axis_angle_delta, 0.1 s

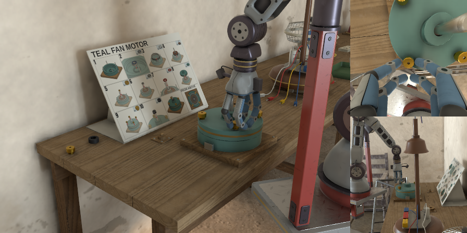R 559 187 111, 1 0 -100, 49 -87 0, 27, tips 18 -22 146, 18 21 147, -18 9 142, -18 -10 142. Base. Camera -348 608 530, 90 -23 -38, -26 -97 0

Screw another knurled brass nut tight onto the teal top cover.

position: 0.6 -0.7 0.0; rotation: 0.00 0.00 1.00 30.0; gripper: 2.9; thumb: 0.0 -0.1 0.0; index: 0.0 0.1 0.0; middle: 0.0 0.9 0.4; ring: 0.0 -0.9 0.4
base: 0.0 0.0 0.0
